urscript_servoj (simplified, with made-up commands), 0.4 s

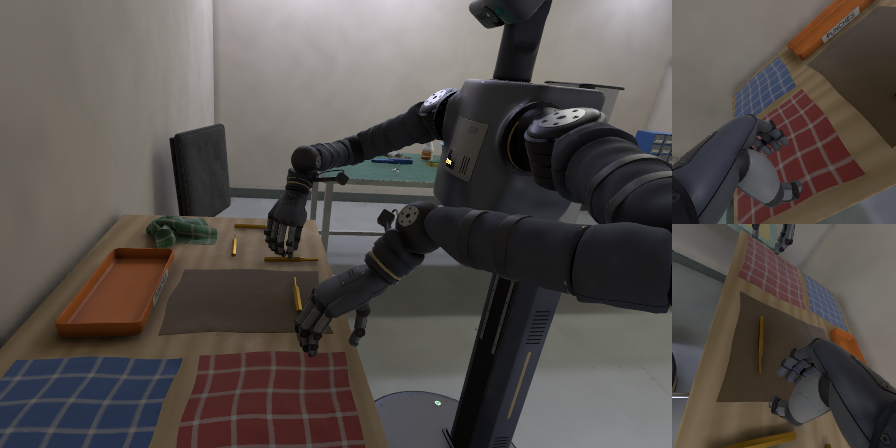R joints 47 49 -63 116 67 -58 -7, 451 -107 869, 0 0 -100, 43 90 0, 28, tips 15 25 124, 21 68 125, 4 68 125, -12 69 121, -28 71 109. L joints 61 77 -86 138 31 -65 74, 412 266 892, 0 0 -100, -100 0 0, 52, tips 15 -14 124, 21 -81 125, 4 -81 125, -12 -81 122, -27 -83 109. Torso joints 698. Base. Camera 529 771 1279, -19 -91 -36, -98 16 9
right: servoj([0.8129, 0.8579, -1.0914, 2.0190, 1.1647, -1.0083, -0.1251])
right: rq_move(180)
right: set_thumb([0.015, 0.025, 0.124])
right: set_index([0.021, 0.068, 0.125])
right: set_middle([0.004, 0.068, 0.125])
right: set_ring([-0.012, 0.069, 0.121])
right: set_little([-0.028, 0.071, 0.109])
left: servoj([1.0634, 1.3442, -1.4978, 2.4046, 0.5443, -1.1290, 1.2961])
left: rq_move(117)
left: set_thumb([0.015, -0.014, 0.124])
left: set_index([0.021, -0.081, 0.125])
left: set_middle([0.004, -0.081, 0.125])
left: set_ring([-0.012, -0.081, 0.122])
left: set_little([-0.027, -0.083, 0.109])
set_torso([0.698])
set_base([0.000, 0.000, 0.0000])

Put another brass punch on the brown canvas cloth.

right: servoj([0.8418, 0.9036, -1.0839, 1.9064, 1.4719, -1.0392, -0.5921])
left: rq_move(118)
left: set_index([0.021, -0.080, 0.125])
left: set_middle([0.004, -0.080, 0.125])
